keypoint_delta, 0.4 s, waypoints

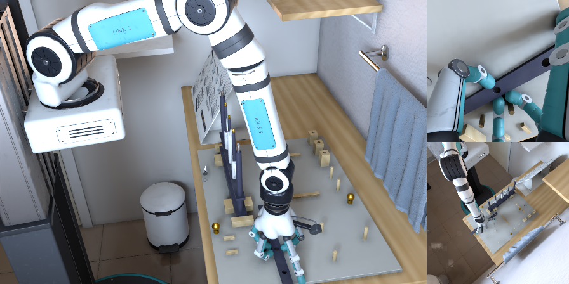R 110 887 816, 1 100 1, -99 1 -13, 24, tips 0 -20 132, 108 -35 133, 11 17 132, -11 17 132, -107 -35 134. Camera 1635, -3 55 83, 100 6 0

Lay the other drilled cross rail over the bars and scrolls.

R514482505483500498514500501t500509494i493502506m497493496r502492496l507502505
